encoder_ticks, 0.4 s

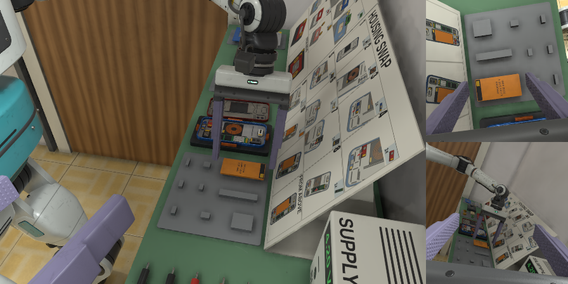R joints 15 48 19 115 -53 76 -59, 402 -206 304, 24 97 -7, 93 -21 29, 128. L joints 92 39 -95 85 -74 73 -47, 526 138 52, -1 -32 -95, -100 0 1, 97. Torso joints 285. Camera 564 -354 533, -15 73 -67, 98 20 0
2216,2597,2263,3359,1450,2914,1377,128,3095,2491,964,3010,1206,2881,1513,97,285

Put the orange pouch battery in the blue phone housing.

2226,2602,2260,3359,1453,2912,1384,128,3108,2493,945,3014,1217,2868,1511,97,279
